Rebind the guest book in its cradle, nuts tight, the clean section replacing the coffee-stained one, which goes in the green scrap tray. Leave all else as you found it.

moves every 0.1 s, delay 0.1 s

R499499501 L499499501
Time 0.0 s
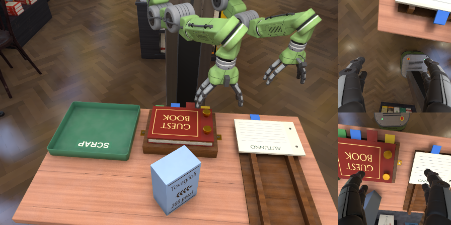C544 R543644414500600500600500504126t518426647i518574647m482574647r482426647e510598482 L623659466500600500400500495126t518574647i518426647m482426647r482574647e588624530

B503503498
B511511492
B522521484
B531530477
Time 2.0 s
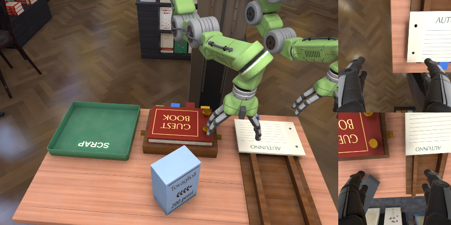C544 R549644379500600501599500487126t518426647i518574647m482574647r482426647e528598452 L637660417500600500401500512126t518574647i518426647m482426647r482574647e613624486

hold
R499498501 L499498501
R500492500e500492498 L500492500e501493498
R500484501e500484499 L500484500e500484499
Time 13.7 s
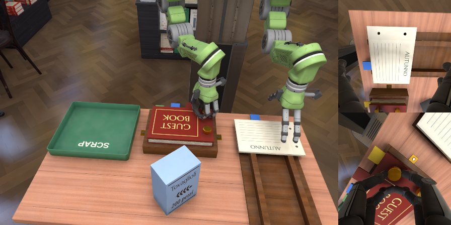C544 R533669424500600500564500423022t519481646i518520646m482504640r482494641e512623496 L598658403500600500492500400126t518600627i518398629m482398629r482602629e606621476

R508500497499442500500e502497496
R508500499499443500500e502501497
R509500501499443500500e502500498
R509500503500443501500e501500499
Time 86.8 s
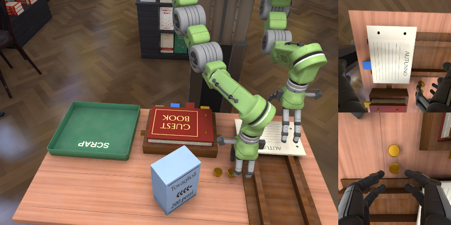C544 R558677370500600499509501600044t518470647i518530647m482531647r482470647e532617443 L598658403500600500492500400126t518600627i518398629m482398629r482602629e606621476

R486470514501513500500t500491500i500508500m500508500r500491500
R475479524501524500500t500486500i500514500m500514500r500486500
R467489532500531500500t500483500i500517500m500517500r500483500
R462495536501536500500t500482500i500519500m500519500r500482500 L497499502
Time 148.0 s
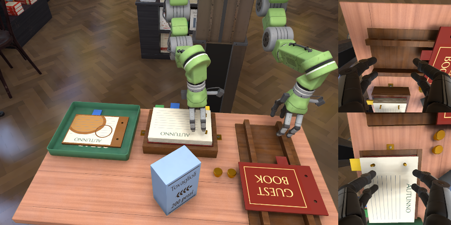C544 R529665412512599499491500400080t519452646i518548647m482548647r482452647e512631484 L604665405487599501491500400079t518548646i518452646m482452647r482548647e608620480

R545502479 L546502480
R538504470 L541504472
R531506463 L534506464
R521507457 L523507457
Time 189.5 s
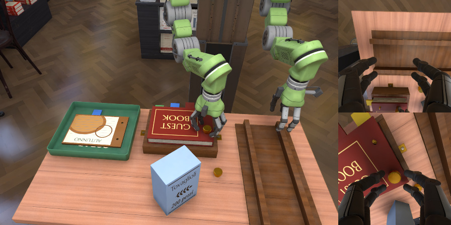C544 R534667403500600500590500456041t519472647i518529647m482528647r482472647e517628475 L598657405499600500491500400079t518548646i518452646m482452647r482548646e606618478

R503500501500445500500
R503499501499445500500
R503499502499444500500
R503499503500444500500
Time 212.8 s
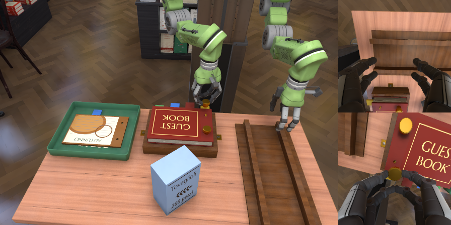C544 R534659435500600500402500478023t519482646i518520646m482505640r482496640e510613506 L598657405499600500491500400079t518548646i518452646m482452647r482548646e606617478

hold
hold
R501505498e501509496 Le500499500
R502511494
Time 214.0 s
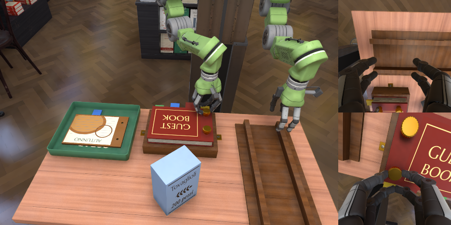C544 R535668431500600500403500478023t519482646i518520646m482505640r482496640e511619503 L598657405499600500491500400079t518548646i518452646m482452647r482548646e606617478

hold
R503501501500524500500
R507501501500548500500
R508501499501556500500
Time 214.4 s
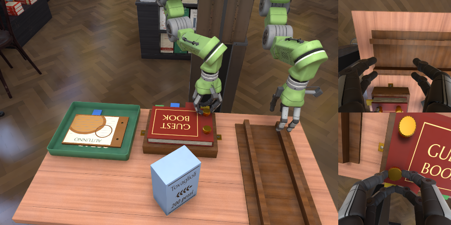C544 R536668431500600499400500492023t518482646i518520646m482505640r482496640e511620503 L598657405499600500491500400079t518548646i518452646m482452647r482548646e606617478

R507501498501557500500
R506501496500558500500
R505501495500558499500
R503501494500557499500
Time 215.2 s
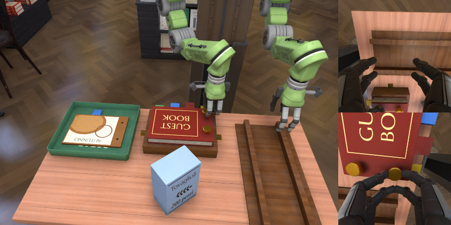C544 R540668426499600500506500600023t518482646i518520646m482505640r482496640e514628495 L599657405499600500491500400079t518548646i518452646m482452647r482548646e606617478

R495501495500557500500e501501495
R493501496500557500500e500503496 Le500499500
R492501497500557500500e499501498
R492501499500557500500e498499500
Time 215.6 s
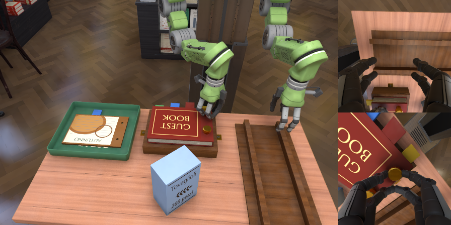C544 R538668423500600500580500560023t518482646i518520646m482505640r482496640e514628493 L599657405499600500491500400079t518548646i518452646m482452647r482548646e606617478

R491501501499557500500e498500503
R491501503499557500500e498503504
R491501504500557500500e498502505
R492501506500558500500e497500506
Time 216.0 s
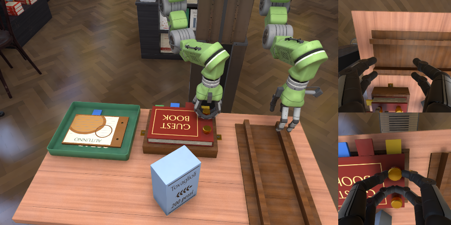C544 R535668422500600500598500478023t518482646i518520646m482505640r482496640e514628493 L598657405499600500491500400079t518548646i518452646m482452647r482548646e606617478

R493501507500557500500e497500507
R495501509500557500500e497501508
R496501510500557500500e497501508
R498501510500557500500e498502508
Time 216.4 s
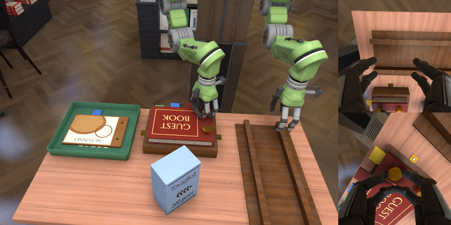C544 R532668425500600500546500411023t518482646i518520646m482505640r482496640e512628496 L598657405499600500491500400079t518548646i518452646m482452647r482548646e606616478

R500501510500557500500
R502501510500557500500
R503501509500553500500t500527487i500460478m500476486r500524485
R502501505500533500500t500510497i500485495m500491496r500509496
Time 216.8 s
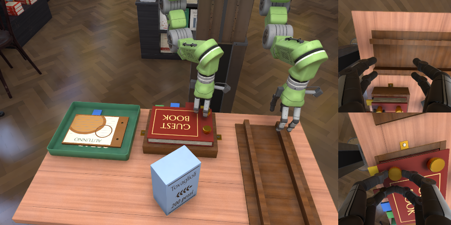C544 R532668429500600500462500407023t518482646i518520646m482505640r482496640e512631499 L599657405499600500491500400079t518548646i518452646m482452647r482548646e606616478

R500500502500512500500t500499500i500500501m500500501r500500501
Rt500499500i500501500m500501500r500499500
Rt500499499i500502500m500501499r500499499
Rt500499499i500502499m500501499r500499499
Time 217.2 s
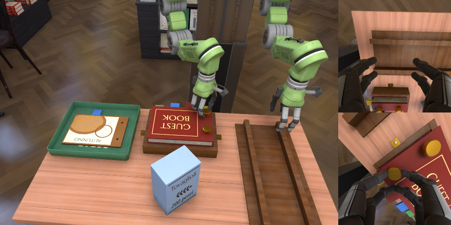C544 R533668430500600499437499423027t518479646i518522647m482507642r482493642e512633499 L599657405499600500491500400079t518548646i518452646m482452647r482548646e606617478

Rt500495500i500505500m500508501r500492501
Rt500492501i500507500m500515504r500485504
Rt500492500i500504500m500517504r500483504
Rt500497501i500502500m500513504r500486504
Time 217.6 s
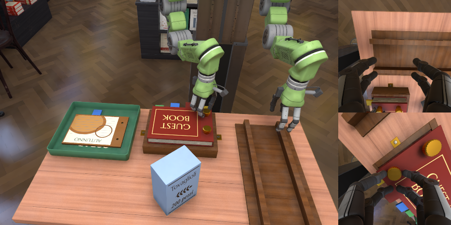C544 R532669430500600500437500422036t518474646i518526647m482513642r482487643e512633499 L598657405499600500491500400079t518548646i518452646m482452647r482548646e606616478

Rm500508502
R500500501t500502500m500505501r500495501
R500500501500496500500t500501500
R501497497500477500500
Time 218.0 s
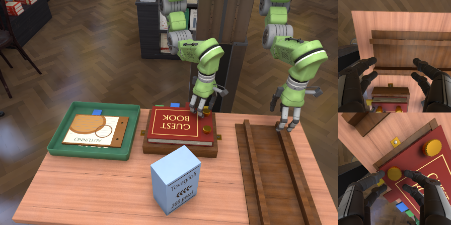C544 R532669430500600500437500422041t518471647i518528646m482526646r482474646e512633499 L598657405499600500491500400079t518548646i518452646m482452647r482548646e606616478

R502495494500456500500
R504495494500447500500
R505496495500446500500
R504498496500445500500
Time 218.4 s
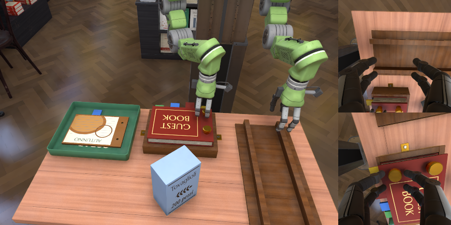C544 R533667427500600500487500401040t518472647i518528646m482528646r482472646e512629497 L598657405499600500491500400079t518548646i518452646m482452647r482548646e606616478

R502499498500445500500e500486500 Le500501500
R501499498499445500500
R502499499499445500500
R503500499500446500500
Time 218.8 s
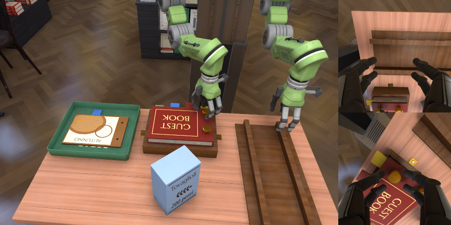C544 R535667426500600500565500424040t518472647i518528646m482528646r482472646e513624497 L598657405499600500491500400079t518548646i518452646m482452647r482548646e606617478

R503499500500446500500
R503499500499445500500
R503499501499445500500
R503500502500445501500
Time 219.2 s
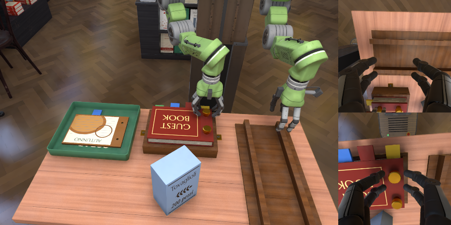C544 R536667425500600500600500497040t518472647i518528646m482528646r482472646e513620497 L598657405499600500491500400079t518548646i518452646m482452647r482548646e606617478

R503500503500445501500e500499500
R503500503500445500500
R504500502500446500500e500500500
R505501503500446500500e501501500
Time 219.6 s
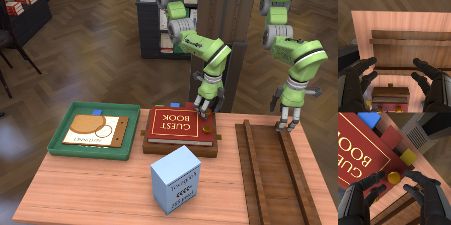C544 R537667426500600500569500572040t518472647i518528646m482528646r482472646e513618497 L598657405499600500491500400079t518548646i518452646m482452647r482548646e606617478

R505503505500445500500e500502502
R505502507500445500500e499501504
R504502508500449500500t500503500i500497500m500498500r500502500e499501505
R502501505500468500500t500509500i500492500m500493500r500508500e499501503
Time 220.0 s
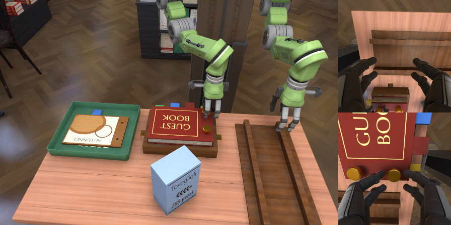C544 R540668427500600500493500600040t518472647i518528646m482528646r482472646e513619498 L598657405499600500491500400079t518548646i518452646m482452647r482548646e606617478

R500500502500489500500t500512500i500488500m500489500r500511500
Rt500512500i500488500m500489500r500511500
Rt500502499i500499500m500496500r500504500
Rt500514493i500480491m500485493r500516493
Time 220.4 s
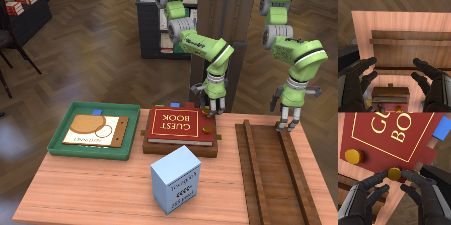C544 R540668428500600500465500594026t518479648i518521647m482519646r482481646e512619499 L598657405499600500491500400079t518548646i518452646m482452647r482548646e606617478

Rt500527485i500462478m500469482r500532481
Rt500536479i500452468m500460472r500541471
Ri500454469m500471480r500529479
Rt500537479i500452468m500470480r500529480
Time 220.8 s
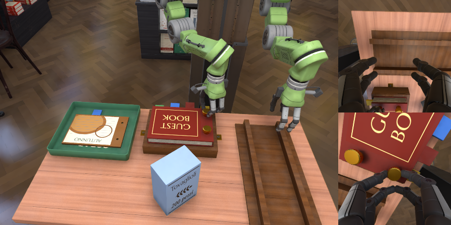C544 R540669428500600500465500594023t518481646i518519646m482505640r482496640e512619499 L598657405499600500491500400079t518548646i518452646m482452647r482548646e606617478

hold
R500499502
R500500501499504500500
R500500498500523500500
R500500495500544500500
R499500493500553500500
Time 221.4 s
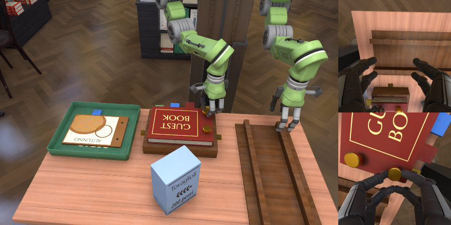C544 R540669428500600500480500598023t518481646i518520646m482505640r482495640e513620498 L598657405499600500491500400079t518548646i518452646m482452647r482548646e606617478

R498500493500555500500
R496500494500555500500
R495500495500555500500
R493500496500555500500
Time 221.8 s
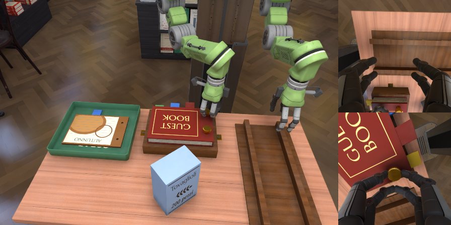C544 R540669424500600500558500582023t518481646i518520646m482505640r482495640e514624495 L598657405499600500491500400079t518548646i518452646m482452647r482548646e606617478

R492500497499555500500
R492500499499555500500
R491500501500555500500e499504499
R492500502500555500500e498499502
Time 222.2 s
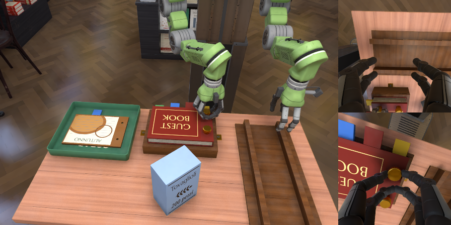C544 R536669422500600500599500512023t518481646i518520646m482505640r482495640e514629493 L599657405499600500491500400079t518548646i518452646m482452647r482548646e606617478

R492500504500555500500e498500504
R493500506500555500500e497501505
R494500507500555500500e497500506
R495500508499555500500e497499508
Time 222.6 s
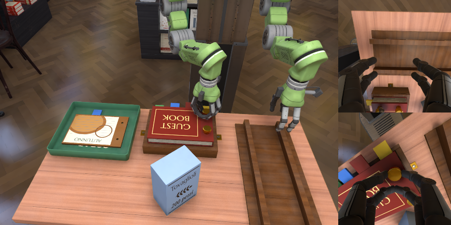C544 R533669424500600500575500434023t518481646i518520646m482505640r482495640e513629494 L598657405499600500491500400079t518548646i518452646m482452647r482548646e606617478

R496500509499554500500e497500509
R498500509500555500500e498502507
R500500509500555500500t500535480r500530479e499504505
R501500509500555500500
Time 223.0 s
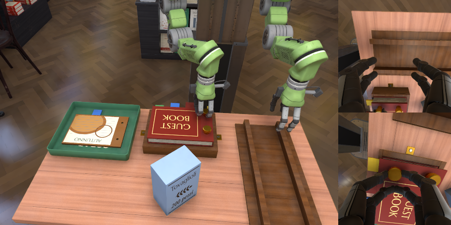C544 R532669427500600500502500400023t518481646i518520646m482505640r482495640e512629498 L599657405499600500491500400079t518548646i518452646m482452647r482548646e606617478

R502500508500551499500
R502500505500532500500
R500500502500511500500
hold
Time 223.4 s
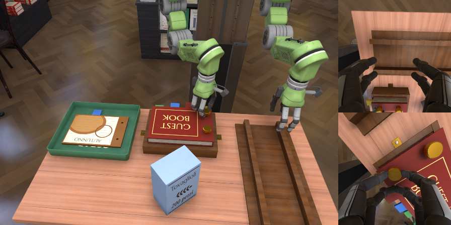C544 R533669430500600500438500422023t518481646i518520646m482505640r482495640e512632499 L599657405499600500491500400079t518548646i518452646m482452647r482548646e606617478

hold
Rt501528486i500461478m500477485r500523485
Rt500510497i500485495m500491496r500509496
Rt500499500i500500501m500500501r500500501
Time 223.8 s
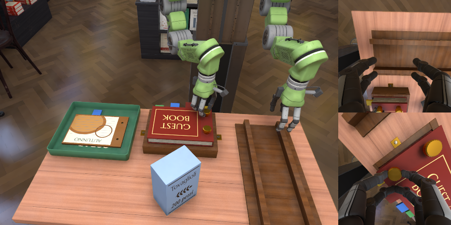C544 R533669430500600500437500422023t518481646i518520646m482505640r482495640e512632499 L599657405499600500491500400079t518548646i518452646m482452647r482548646e606617478

Ri500501500m500501500r500499500
Rt500499500i500502500m500501500r500499500
Rt500499499m500501499r500499499
Rt500495500i500505500m500508501r500492501
Rt500492500i500507500m500515503r500485503
R500499501t500492500i500506500m500517504r500483504
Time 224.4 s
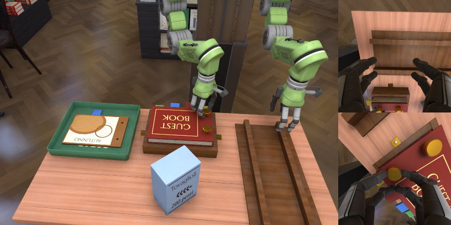C544 R532669430500600500437500422030t518477646i518523646m482508641r482492641e512633499 L598657405499600500491500400079t518548646i518452646m482452647r482548646e606617478

Rt500497500i500503500m500513504r500486504
R500499501500496500500t500501500m500508502
R501497497500477500500m500505501r500495501
R502496494500456500500m500503501
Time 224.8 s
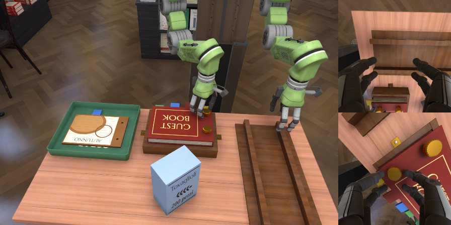C544 R532669430500600500439500421042t518471646i518529647m482525646r482474646e512632499 L598657405499600500491500400079t518548646i518452646m482452647r482548646e606617478

R504495494500447500500
R505496495500446500500
R504498497500446500500
R502499498499445500500
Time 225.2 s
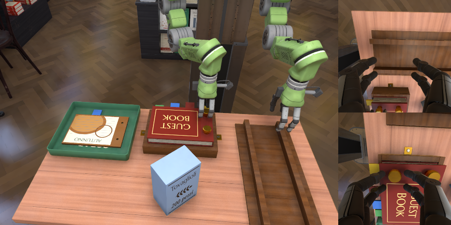C544 R534667427500600500508500400040t518472646i518529647m482528647r482472646e512628497 L598657405499600500491500400079t518548646i518452646m482452647r482548646e606617478

R502499498499445500500
R502499499500445500500
R503499499500445500500
R503500499500445500500
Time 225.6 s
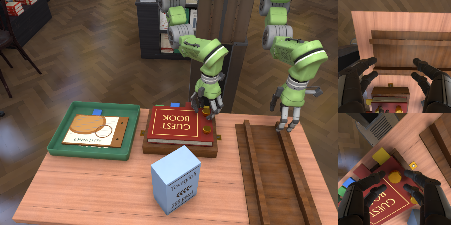C544 R535667426500600500579500439040t518472646i518529647m482528647r482472646e513624497 L598657405499600500491500400079t518548646i518452646m482452647r482548646e606617478

R503500500500446500500
R503499501499446500500
R503499503499445500500
R503499503500445501500
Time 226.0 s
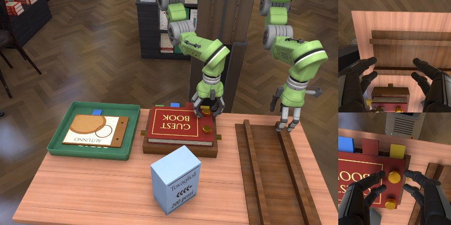C544 R536667425500600500598500517040t518472646i518529647m482528647r482472646e513620497 L598657405499600500491500400079t518548646i518452646m482452647r482548646e606617478

R503500502500445501500e500496500
R504501502500445500500e500501500
R505501503500445500500e500502501
R506502505500445500500e500500502
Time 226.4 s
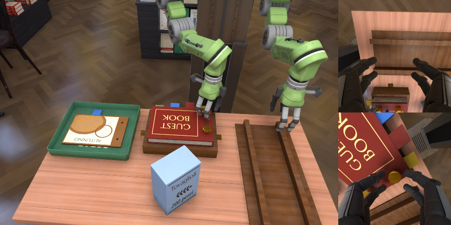C544 R538667426500600500553500585040t518472646i518529647m482528647r482472646e513618497 L598657405499600500491500400079t518548646i518452646m482452647r482548646e606617478

R505503507500446500500e499502504
R503502508500449500500t500502500i500497500m500497500r500502500e498500505
R501501506500468500500t500508500i500492500m500491500r500508500e499499504
Rt500511500i500488500m500488500r500511500e500499501
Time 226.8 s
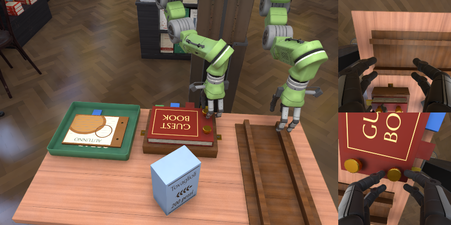C544 R540668428500600500475500597040t518473646i518528647m482528647r482472646e512619499 L598657405499600500491500400079t518548646i518452646m482452647r482548646e606617478

R500500501t500511500i500488500m500488500r500511500
R500499501500500500500t500502499i500496498m500496498r500503499
Rt500515493i500478490m500480490r500519491
Rt500527485i500461476m500466478r500534479
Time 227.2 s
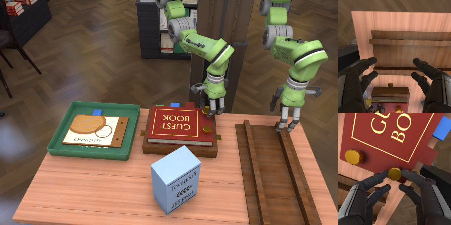C544 R540668428500600500465500594026t518479647i518521648m482516647r482483646e512618499 L598657405499600500491500400079t518548646i518452646m482452647r482548646e606617478

Rt500534480i500454469m500461472r500539473
R500499501i500455470m500472480r500529480
Rt500535480i500453469m500470480r500530480
hold
R500499501
R500500501500504500500t501534481
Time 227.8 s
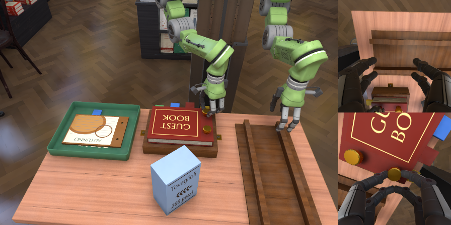C544 R540669428500600500465500594023t518481645i518519645m482503640r482494640e512618499 L598657405499600500491500400079t518548646i518452646m482452647r482548646e606617478

R501500498499523500500
R501500495500544500500
R499500493500553500500
R498500493500555500500
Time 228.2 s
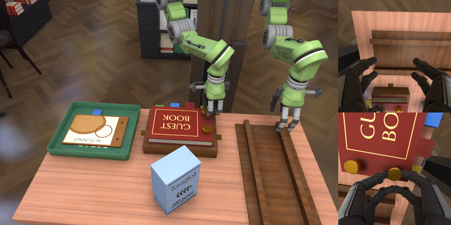C544 R540669427500600500499500600023t519481645i518519645m482503640r482494641e513621497 L598657405499600500491500400079t518548646i518452646m482452647r482548646e606617478

R496500494500555500500
R494499495500555500500
R493499496499555500500
R492500497499555500500
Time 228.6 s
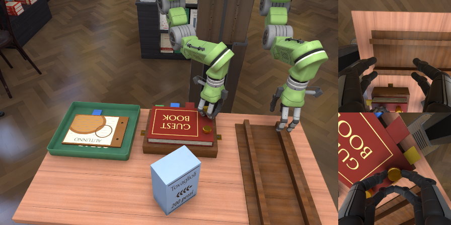C544 R539669424500600500573500568023t519481645i518519645m482503640r482494641e514625494 L598657405499600500491500400079t518548646i518452646m482452647r482548646e606617478

R491500499500555500500
R491500501500555500500e499505499
R492500502500555500500e498502502
R492500504500555500500e498500504
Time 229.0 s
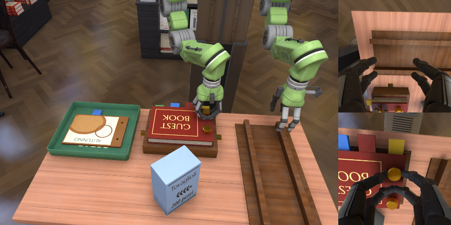C544 R536669422500600500600500491023t519481645i518520645m482503640r482494641e514629493 L599657405499600500491500400079t518548646i518452646m482452647r482548646e606617478

R492500506500555500500e497500505
R494500507500554500500e497501506
R495500508500555500500e498501507
R496499509500555500500e498500508
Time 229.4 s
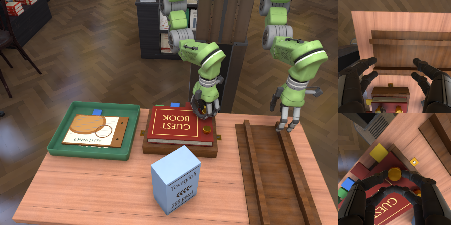C544 R532669424500600500560500420023t519481645i518520645m482503640r482494641e513629495 L598657405499600500491500400079t518548646i518452646m482452647r482548646e606617478

R498500509500554500500e498502507
R500500509500555500500
R502499509500555500500
R503500508500551500500
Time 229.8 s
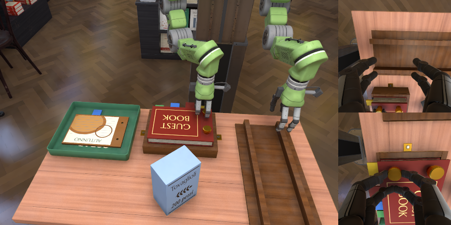C544 R532669428500600500481500402023t519481645i518520645m482503640r482494641e512630498 L598657405499600500491500400079t518548646i518452646m482452647r482548646e606617478

R502500505500531500500
R500500503500511500500
Rt499534481i501453469
Ri501453469
